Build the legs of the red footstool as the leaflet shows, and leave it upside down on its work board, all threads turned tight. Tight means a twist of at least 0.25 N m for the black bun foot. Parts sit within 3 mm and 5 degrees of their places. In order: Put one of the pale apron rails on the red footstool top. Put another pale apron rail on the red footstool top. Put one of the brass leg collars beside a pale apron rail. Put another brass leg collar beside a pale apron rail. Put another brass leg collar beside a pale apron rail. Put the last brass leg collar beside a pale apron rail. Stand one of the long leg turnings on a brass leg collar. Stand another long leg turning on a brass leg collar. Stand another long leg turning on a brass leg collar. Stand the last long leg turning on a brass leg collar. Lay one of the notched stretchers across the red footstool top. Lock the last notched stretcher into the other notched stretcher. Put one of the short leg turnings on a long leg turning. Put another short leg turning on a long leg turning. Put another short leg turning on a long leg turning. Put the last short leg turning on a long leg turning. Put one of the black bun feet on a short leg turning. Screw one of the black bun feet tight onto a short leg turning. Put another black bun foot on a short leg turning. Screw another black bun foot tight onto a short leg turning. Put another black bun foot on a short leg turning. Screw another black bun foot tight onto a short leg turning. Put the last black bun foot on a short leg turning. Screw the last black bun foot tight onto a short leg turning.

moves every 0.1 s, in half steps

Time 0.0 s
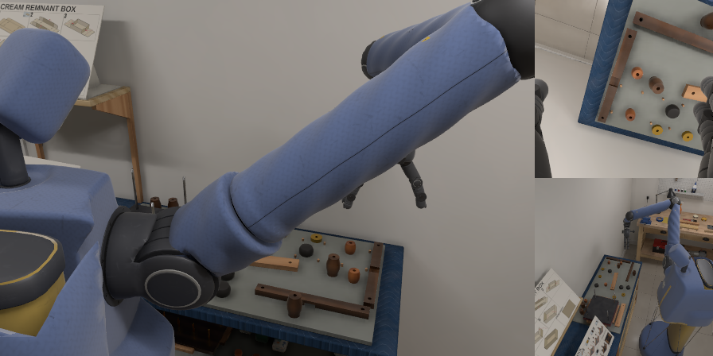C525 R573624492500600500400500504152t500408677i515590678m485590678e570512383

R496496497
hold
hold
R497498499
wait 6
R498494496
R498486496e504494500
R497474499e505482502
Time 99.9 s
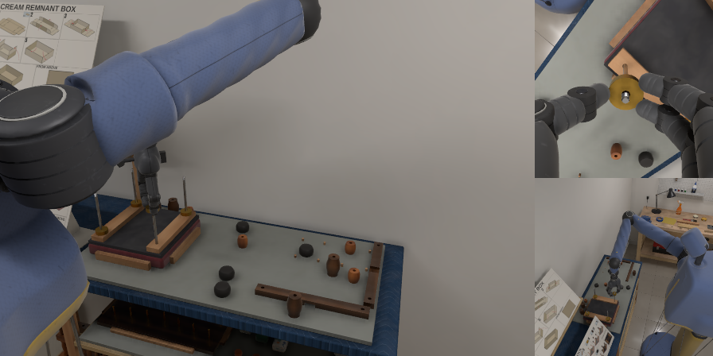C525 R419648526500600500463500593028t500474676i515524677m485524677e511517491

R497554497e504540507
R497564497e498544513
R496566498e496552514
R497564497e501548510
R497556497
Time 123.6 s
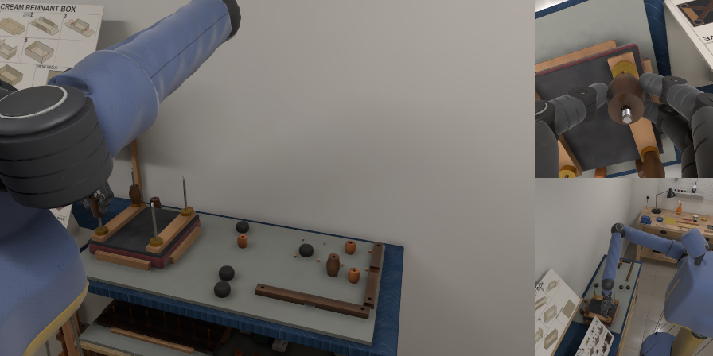C525 R374657540498600501421498562029t500474676i515524678m485525678e468522514

R499556498t500511496i500491497e495540510
R499540498
R499524498t500507498i500494499m500494499
R497510497t500502500i500498500m500498500
R497502497t500499500i500501500m500501500
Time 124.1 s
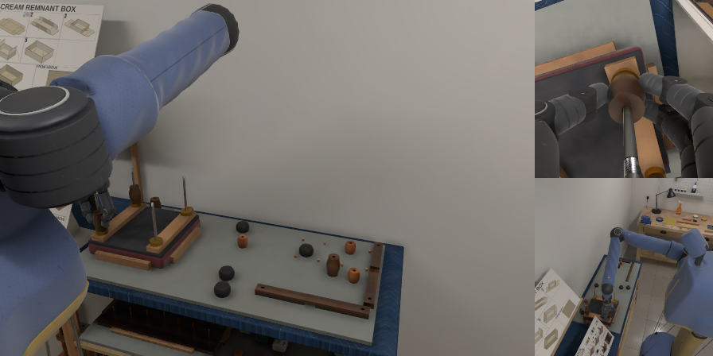C525 R374667540498600501421498562029t500474676i515525678m485526678e467529516

Rt500498500i500502500m500502500
Rt500497500i500503500m500503500
R497500500t500496500i500504500m500504500
Rt500494500i500507500m500506500
Rt500495500
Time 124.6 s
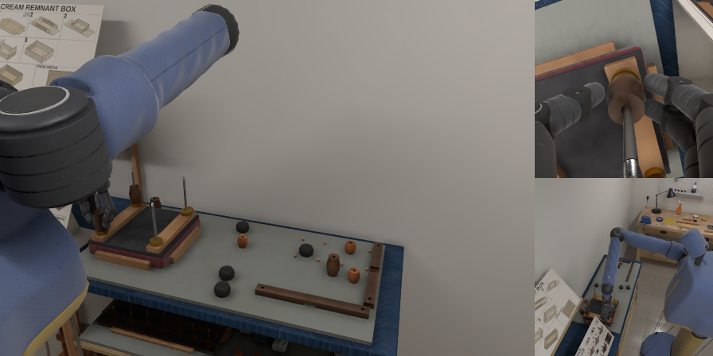C525 R374667540498600501421498562042t500467677i515531678m485532679e467529516

hold
R497494497
R497480497
R497462500
R498438501e505458490
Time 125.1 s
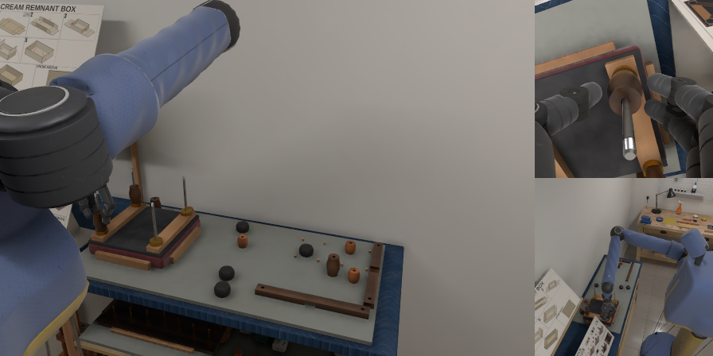C525 R374661540498600501421498562046t500465677i515534679m485534679e468526515

R501416507e508442485
R507402523499498498500e513438481
R516404539499494498500e511440480
R527422564499492498500e511452482
R534444585500490500500e505468488
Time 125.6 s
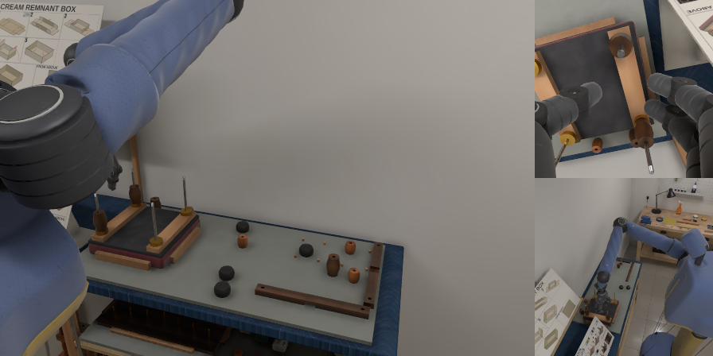C525 R379638551499600501418498558046t500465677i515534679m485534679e471510510

R539468596500488500500e496484495
R540484601502488499500e489496502
R540494601502488499500e481504509
R542500601502488499500e476512513
R541508599502488499500e471518515
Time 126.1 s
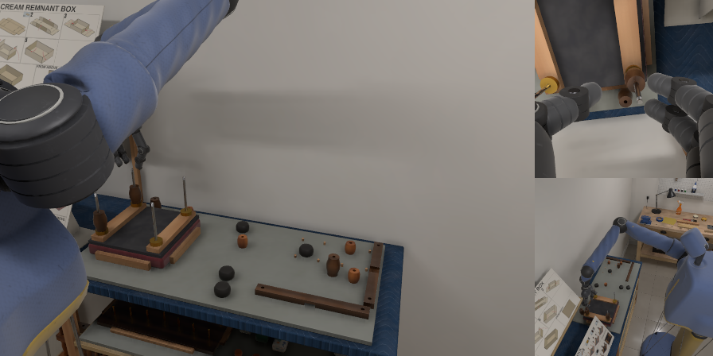C525 R392635580499600500412499548046t500465677i515534679m485534679e468508510

R540520595502488499500e463526519
R536542588503488497500
R530566574503490497500
R521588551503494497500
R509600529504496499500e476576524
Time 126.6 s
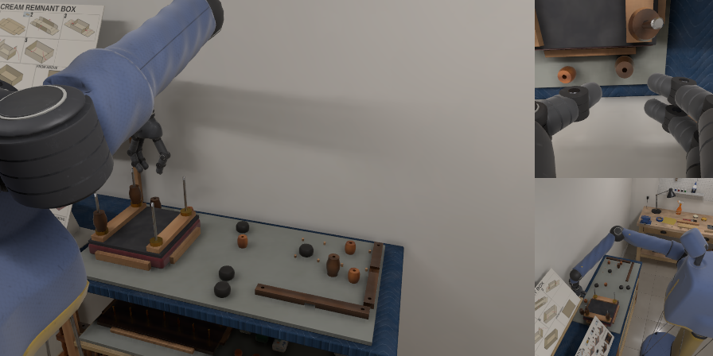C525 R401653600500600499408500540046t500465677i515534679m485534679e458520516

R504600510e485574519
R497588500e486566515
R496566495
R496540495
R497518497
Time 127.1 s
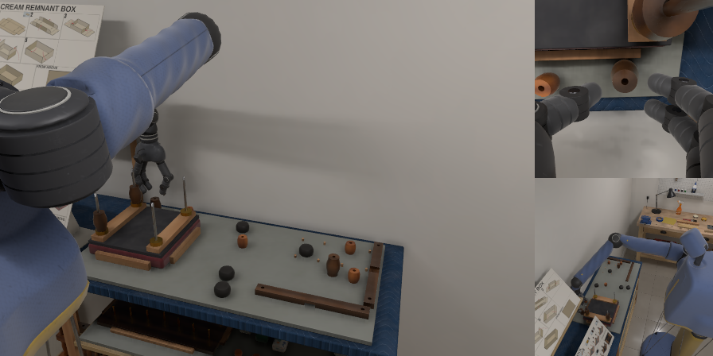C525 R401671601500600501408500539046t500465677i515534679m485534679e456533519

R497506497
R497500497500500500500
hold
R499500498
R499510498
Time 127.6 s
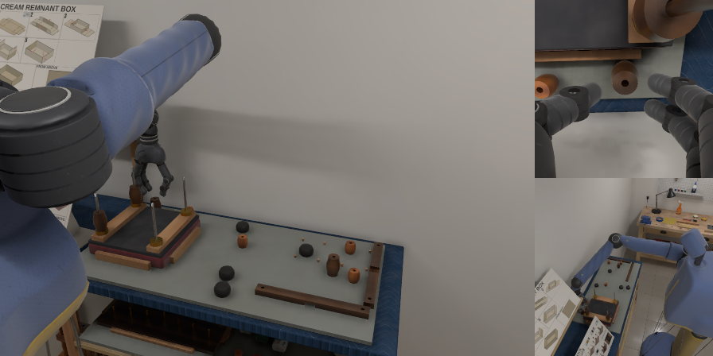C525 R401672601500600501408499539046t500465677i515534679m485534679e456534519

R497522497
R497536497
R497546497
R497544497
R496536498t500504500i500495500m500495500
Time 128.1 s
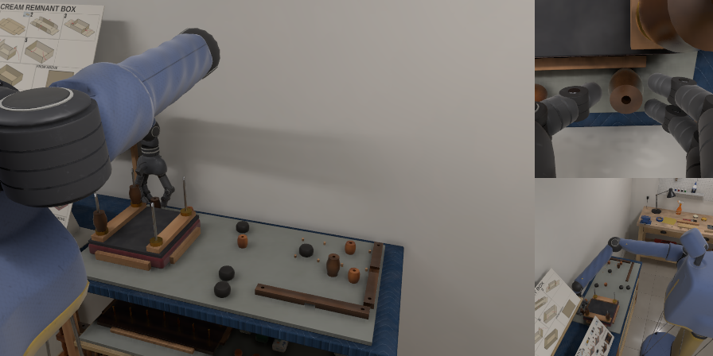C525 R401683601500600500408499539046t500465677i515534679m485534679e455542520

R496522498t500512500i500488500m500488500
R496514495t500504499i500497499m500496499
R497506497t500502500i500497500m500497500
Rt500502499i500497499m500497499
Rt500507499i500493499m500493499
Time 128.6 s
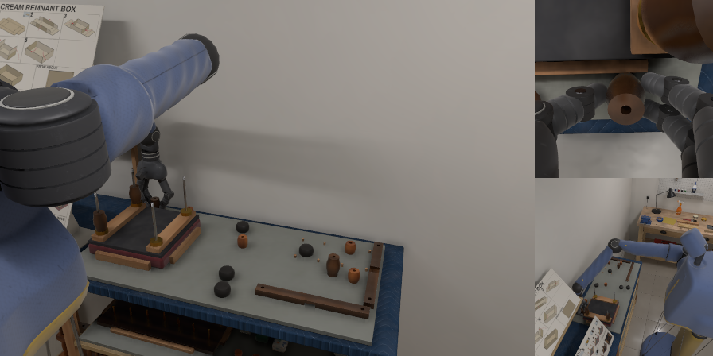C525 R401687601500600501408499539031t500472676i515526678m485526678e455546520

Rt500508498
Rt500508498m500494498
Rt500509497i500494498m500493498
R499494498
R499482498t500508498
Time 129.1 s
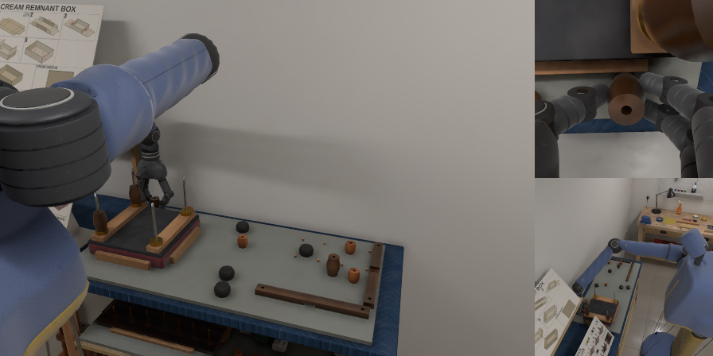C525 R401686601500600501408499539029t500474676i515525678m485525678e455545520

R500464497
R505440493
R514422488
R528412478t500509497
R541412467t500510497i500493498m500492498
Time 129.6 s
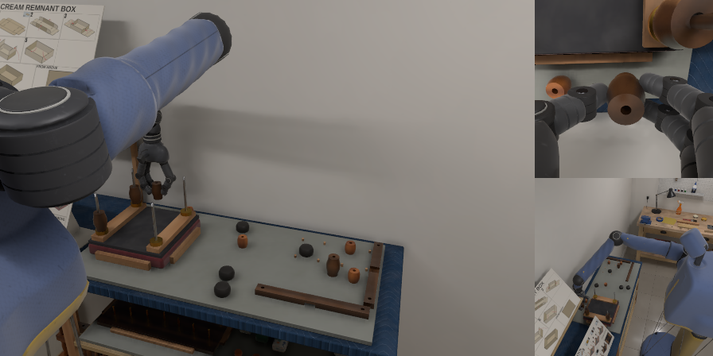C525 R406667597500600502408499539029t500474676i515525678m485525678e463533518

R554416461t500511497e563440472
R561422458t500512496i500492497m500491497e565440468
R564424455m500490497e566444464
R564424455e567450461
R563424456e564452458
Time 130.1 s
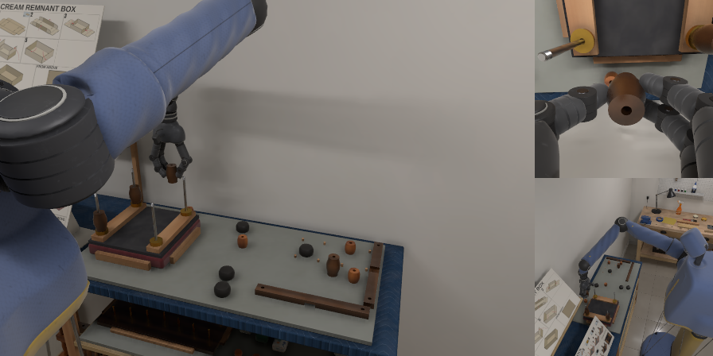C525 R423646586500600502408499539028t500474676i515525678m485525678e483515507

R560426456497500503500e560452456
R554432458e551456458
R548444467
R532472475
R517496486t500509497i500495499m500491497
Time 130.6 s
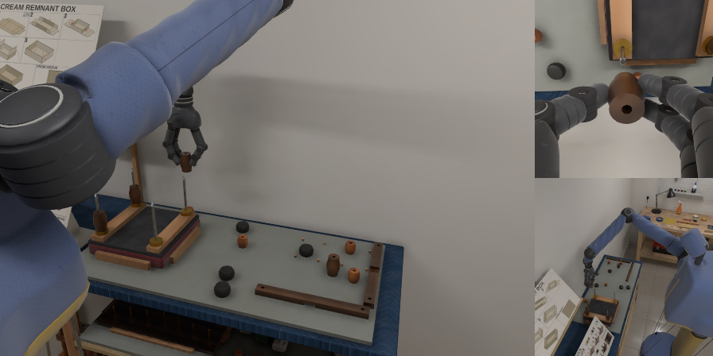C525 R436633577498600501408498539027t500475676i515523677m485525678e498504495

Rt500508498i500496500m500492498
R499500498499500498500t500507498m500493498
hold
hold
hold
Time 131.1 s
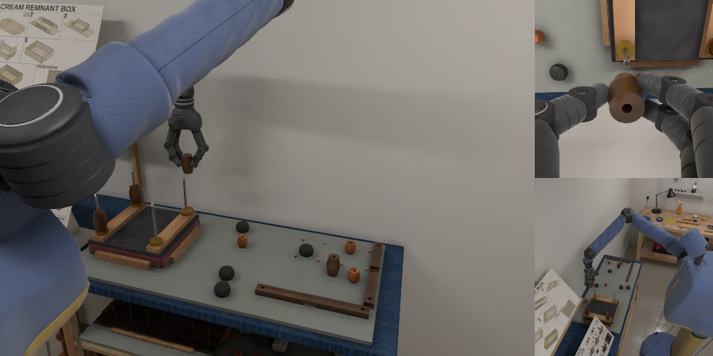C525 R437634576499600500408499539028t500474676i515524678m485525678e498504495

hold
R496498498
R493498492
R492498488499500498500
R492498488
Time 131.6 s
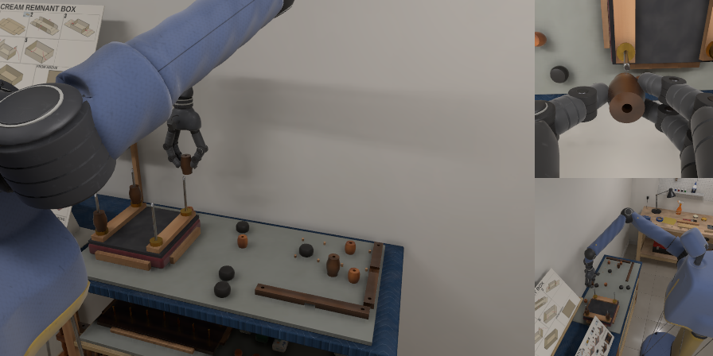C525 R436634575499600500408499539028t500474676i515524678m485525678e498504495

R492498488499500498500
R492498488500500497500
R492498488500500497500
R492498488499500498500
R492498491499500498500
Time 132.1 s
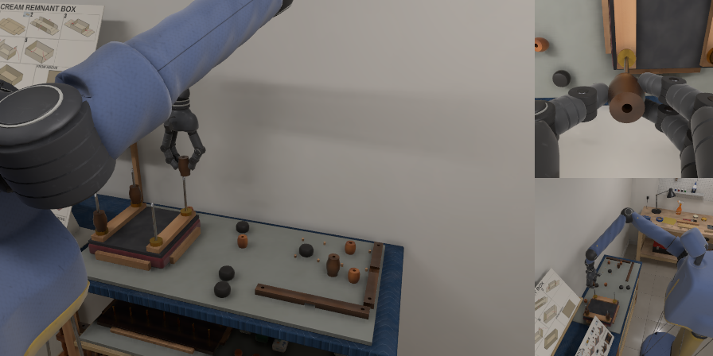C525 R435634572501600499408501539028t500474676i515524678m485525678e498504495

R492498491499500498500
R492500491499500498500
R493504492
R496508495
R497510497
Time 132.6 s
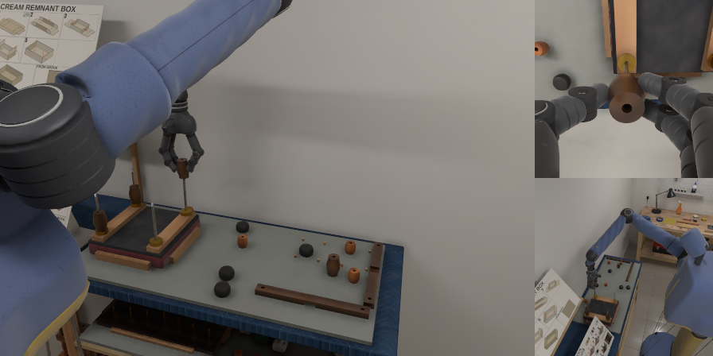C525 R434636571502600499408502539028t500474676i515524678m485525678e497505496

R497508500
R496508498
R496508498e494506505
R496508498
R496504498
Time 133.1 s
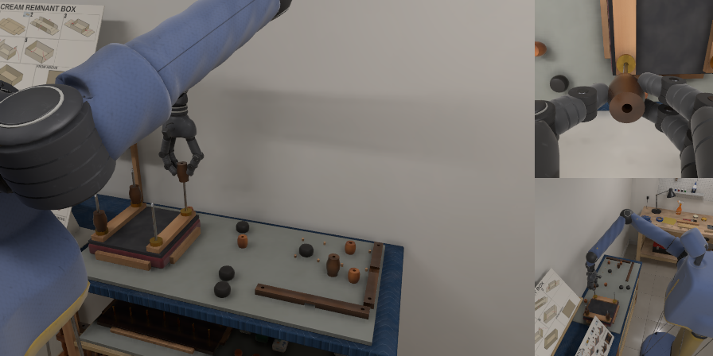C525 R434639571502600499408502539028t500474676i515524678m485525678e496506497

hold
R499498498
hold
hold
R500508497503500503500
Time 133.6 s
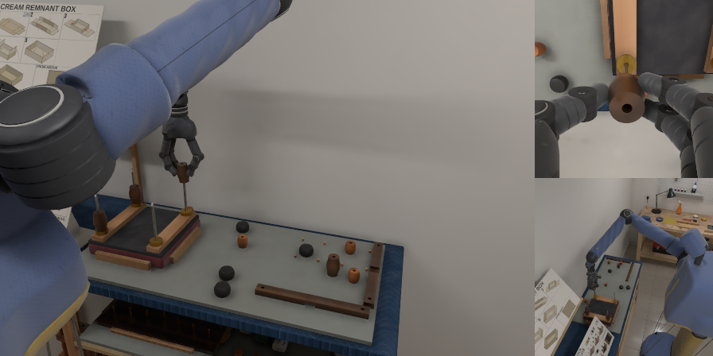C525 R434639571502600499408502539028t500474676i515524678m485525678e496506497

R502522496504500507500
R502540496
R500554497
R496566498501500502500e500546516
R496570498t500509497m500491497e497544515
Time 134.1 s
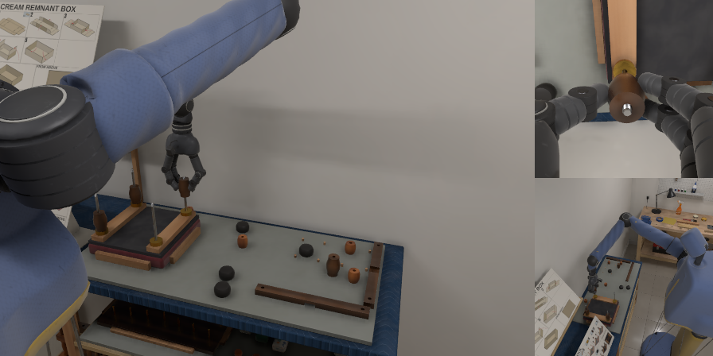C525 R434654571498600500408498539028t500474676i515524678m485525678e500515498

R499564498t500510497i500495499
R497554497t500511496i500494498m500490497
R497538497t500509497i500495499m500491497
R497524497t500507498i500496499m500493498
R499510498t500502499i500499499m500498499
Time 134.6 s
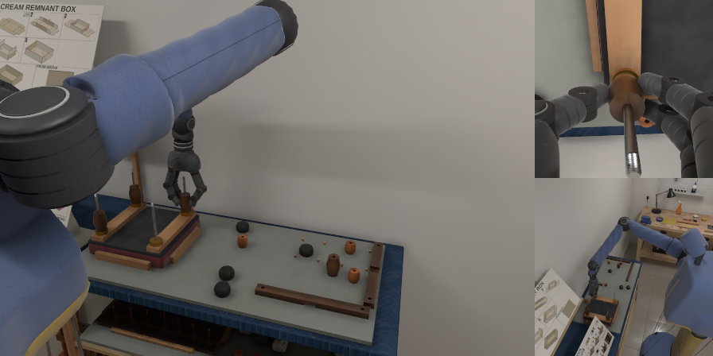C525 R434666571497600500408497539028t500474676i515524678m485525678e500524500

Rt500499500i500501500m500501500
Rt500498500i500502500m500502500
Rt500497500i500503500m500503500
R497500500t500496500i500504500m500504500
Rt500493500i500508500m500506500
hold
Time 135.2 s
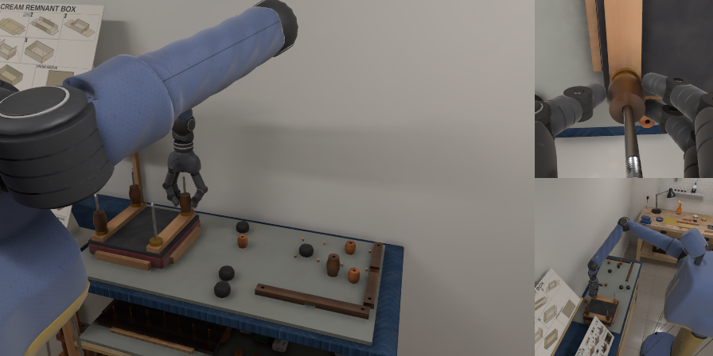C525 R434667571497600501408497539039t500469676i515529678m485531678e500525501

R497496497i500504500
R497494497
R496478498
R497458500
R499432498e501458489
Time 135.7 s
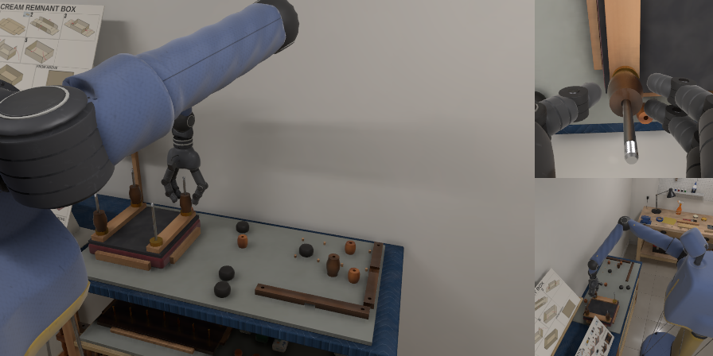C525 R434662571497600501408497539046t500465676i515533678m485534678e500522500

R502410496e501444483
R513396491499498498500e513440473
R531400481499496498500e530444461
R560426469499494498500e546452449
R585460455497492500500e561472442
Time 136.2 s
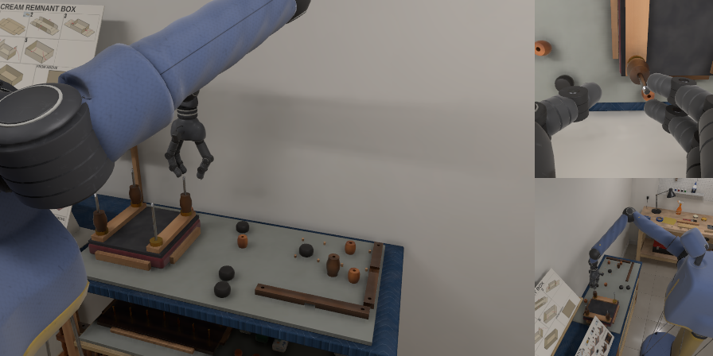C525 R442638567498600501407498536046t500465676i515533678m485534678e507505489

R596494451498490501500e566492442
R596518451500488500500
R594530450499488498500e578540446
R594532450499490498500e578550443
R596534449500490497500e571540438
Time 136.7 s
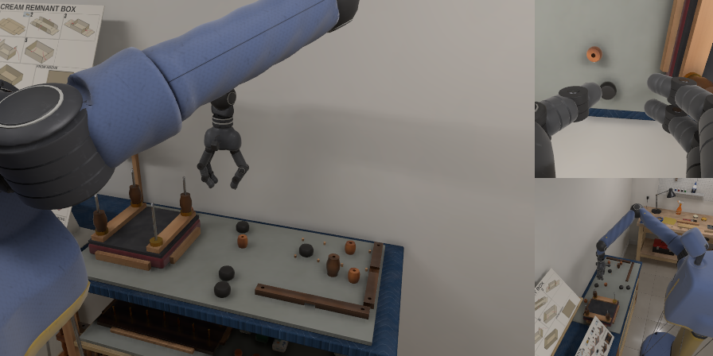C525 R470643553498600501404498526046t500465676i515533678m485534678e528510472

R593532448500490497500e573552434
R593532448499490498500e568554435
R594532450499490498500e557536435
R593532451500490497500e554538432
R593532451500488497500e556552427
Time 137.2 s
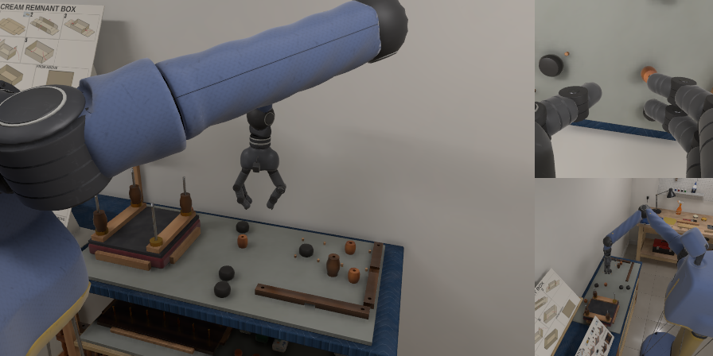C525 R497653539499600501401499517046t500465676i515533678m485534678e546521453

R594532450500488500500
R596534449500490500500
R594532450500490497500
R594530453500490497500e536546432
R594530453500490497500
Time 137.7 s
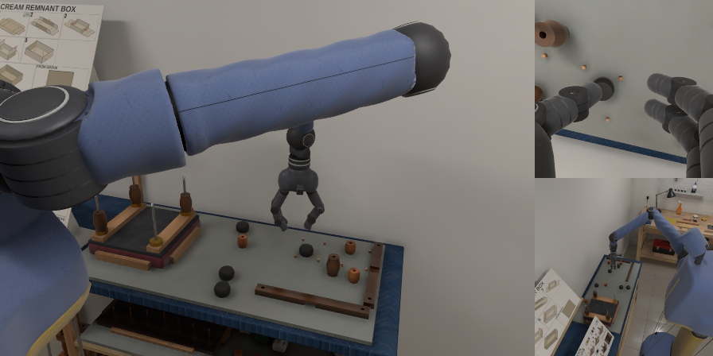C525 R525662526499600501400499506046t500465676i515533678m485534678e558532432

R594534450500490497500
R587528454502490499500
R575526459500492500500
R556518470500494497500e512534465
R534510481500496497500
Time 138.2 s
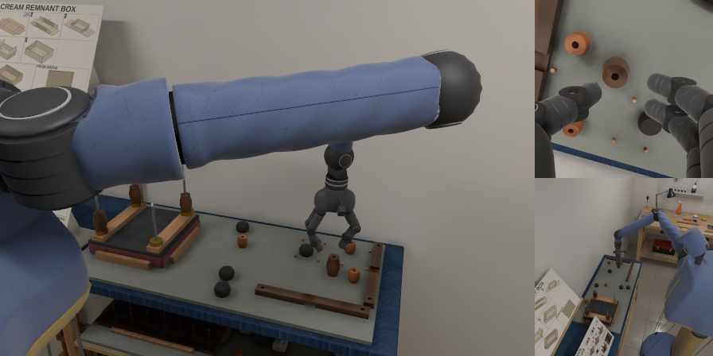C525 R548671515499600501400499497046t500465676i515533678m485534678e564540417

R515502490
hold
hold
hold
R496508498
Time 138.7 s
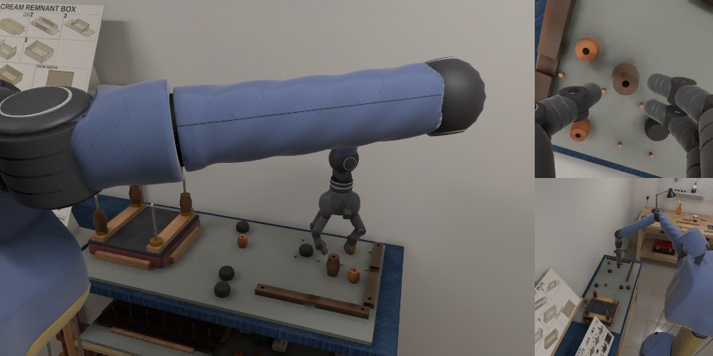C525 R550672513500600501400500497046t500465676i515533678m485534678e564541415

R497524497
R497538497
R496544498
R496542498
R496534498t500503500i500496500m500495500
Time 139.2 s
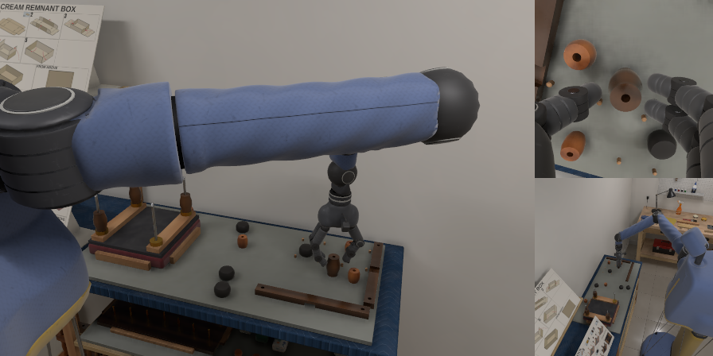C525 R550682513500600500400500497046t500465676i515533678m485534678e564545418

R497522497t500511500i500488500m500488500
R497512497t500511500
R496504498t500503499i500498499m500497499
R497500500t500506498i500497499m500495498
Rt500511496i500494498m500492497
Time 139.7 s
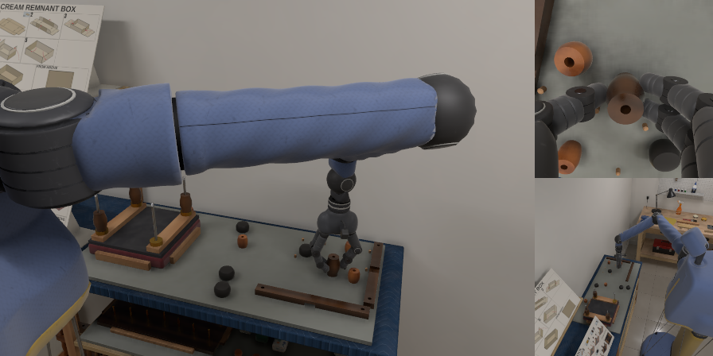C525 R550686513500600501400500497030t500473676i515525677m485526678e564547419

Ri500493498
Rt500510497i500492498m500491497
hold
R496496498
R482490500i500493498m500491498e498496507
R463482503e495494515
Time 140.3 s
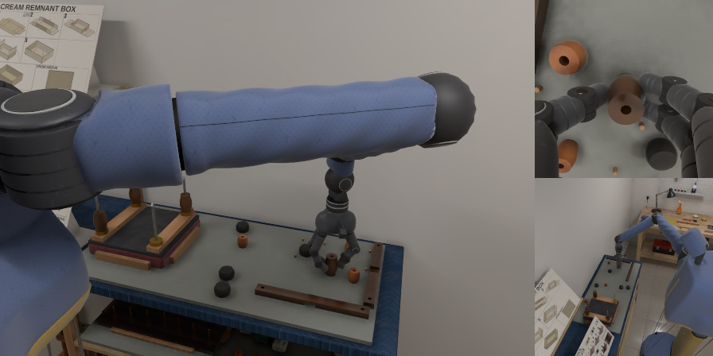C525 R548686513500600501400500497028t500474676i515524677m485525678e564547419

R438470508e494492518
R417460511e494488521
R403454513e489486533
R397454513e487486537
R396454514e486484542
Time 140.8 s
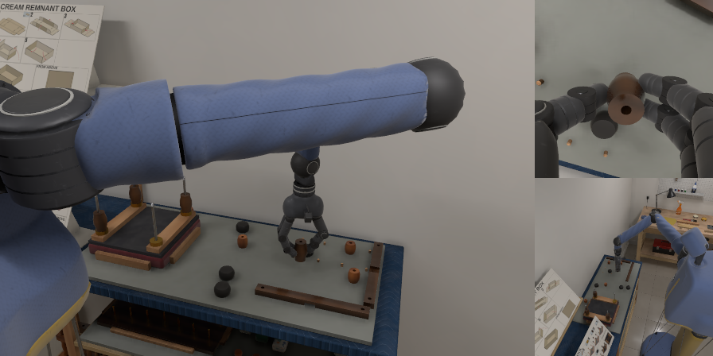C525 R523675517501600501400501497028t500474676i515524677m485525678e562542426

R394452515e483484547
R393452514e481482548
R394454512e479482550
R393452514e473482558
R393452514e470482560
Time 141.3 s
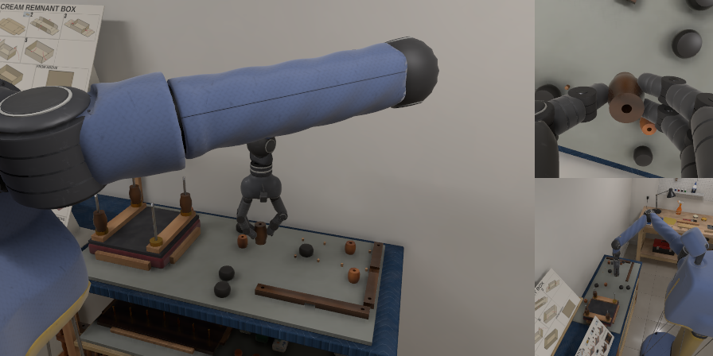C525 R494663521500600501400500497027t500474676i515523677m485525678e555536440

R394452515e469480559
R396452514e466476559
R394454512e463478561
R396452514e459478562
R394454515498500501500e454476563
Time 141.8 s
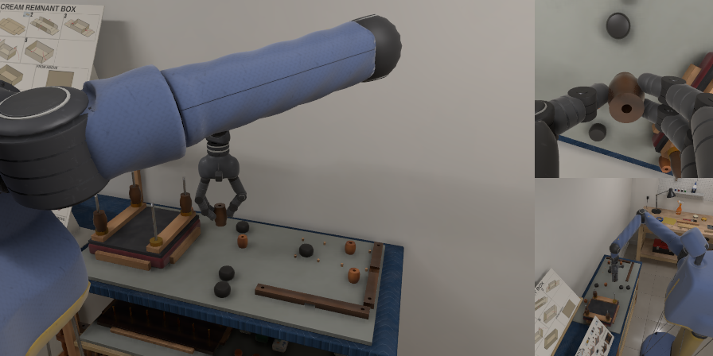C525 R468651525500600501400500497027t500474676i515523677m485525678e544529459

R394452515e452478563
R394452512e449480563
R394454512e445476561
R394454512e441474560
R396454514e439468555
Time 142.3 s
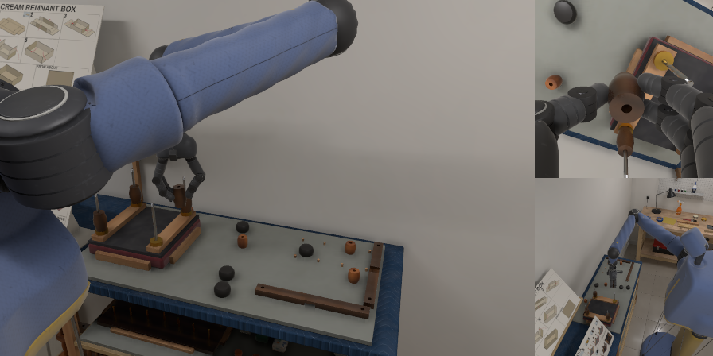C525 R436638529500600501400500497027t500474676i515523677m485525678e527521478

R403456513e430436548
R414464511e421410537
R443482507e446440523
R469502503500500503500e479490513
R489508499
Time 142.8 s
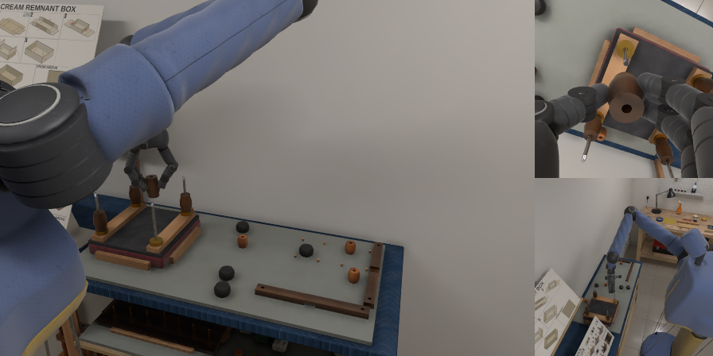C525 R419633532499600500400499497027t500474676i515523677m485525678e510506488

R499504498
hold
hold
hold
hold
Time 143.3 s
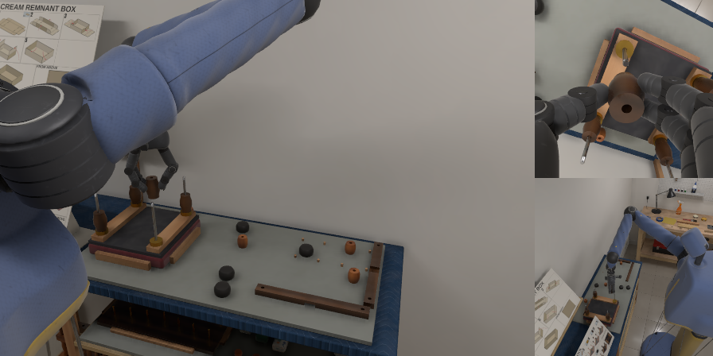C525 R419633532499600500400499497027t500474676i515523677m485525678e510507488

R497498497
R498498491
R498498489500500497500
R497498487
R495496488
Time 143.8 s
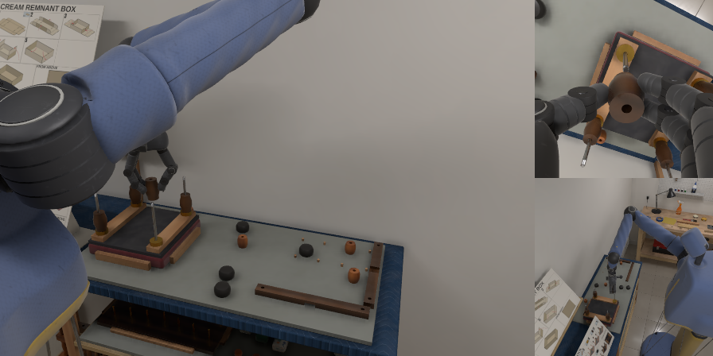C525 R419634530500600500400500497027t500474676i515523677m485525678e510507488

R495496488502500499500
R497498487
R497498487500498497500
R497498487
R495500488500500497500
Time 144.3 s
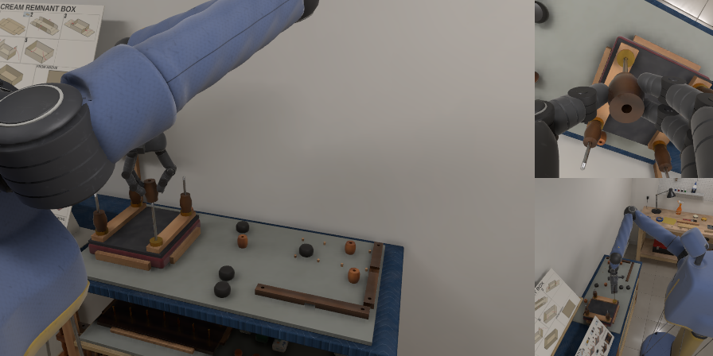C525 R419634527501600501400501496027t500474676i515523677m485525678e510506488

R496502490
R496504493
R496508495
R496508498
R496508498
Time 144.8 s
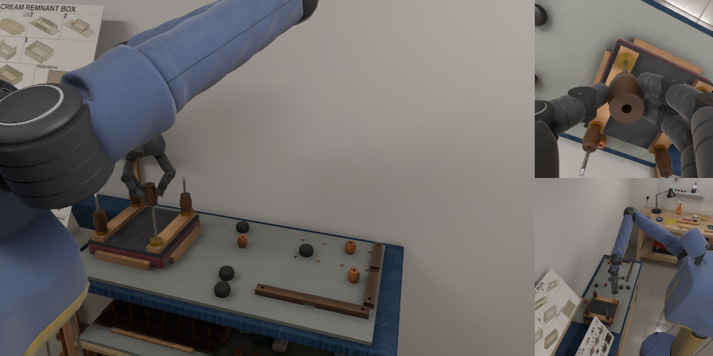C525 R419636526502600501400502496027t500474676i515523677m485525678e509507489

R496508498
R496508498
R496508498i500495499m500491497
R497506497
hold
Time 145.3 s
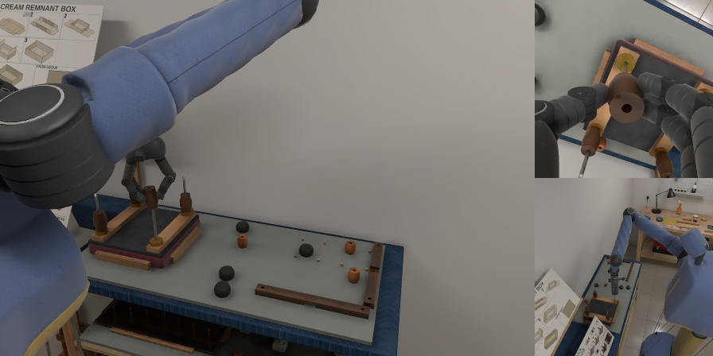C525 R419638526502600501400502496027t500474676i515523677m485525678e509509490

R496500498
hold
hold
R499510498501500504500
R502524499502500509500e528526486
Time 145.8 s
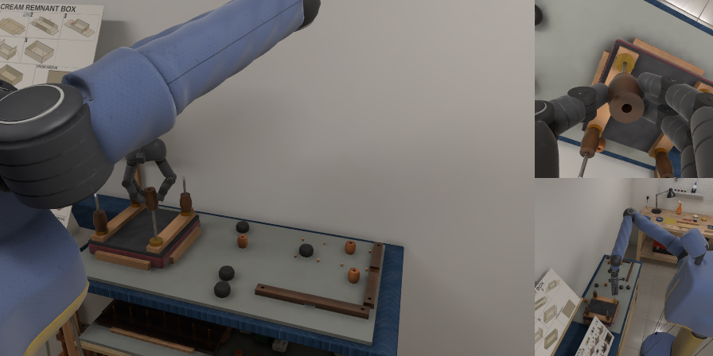C525 R419639526501600501400501496027t500474676i515523677m485525678e510510489

R503542497501500507500
R499554498
R496564498
R496568498e502550514
R497564497e502546511
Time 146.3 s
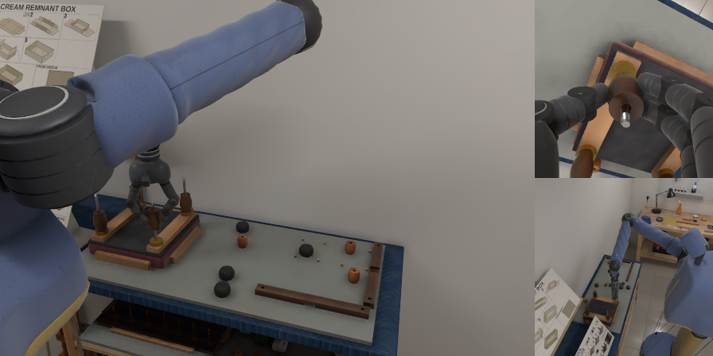C525 R419657526498600501400498496027t500474676i515522677m485524678e512522492

R497556497e501544510
R497540497e502532506
R497524497t500508498i500497499m500493498
R496510498t500503499i500499499m500498499
Rt500499500i500501500m500501500
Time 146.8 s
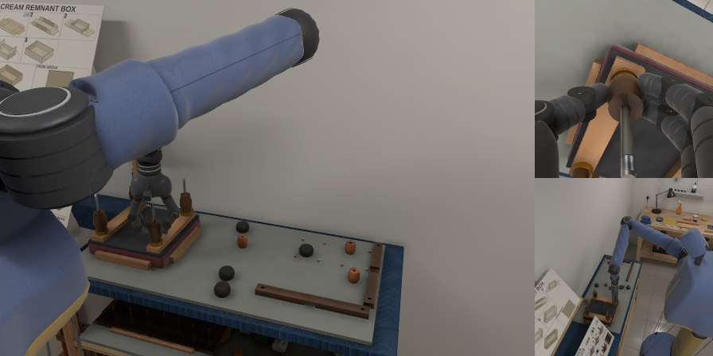C525 R420666526498600502400498496028t500473676i515523677m485525678e511529494

Rt500498500i500502500m500502500
R499498498t500497500i500503500m500503500
Rt500496500i500505500m500504500
Rt500494500i500508500m500506500
Rm500505500
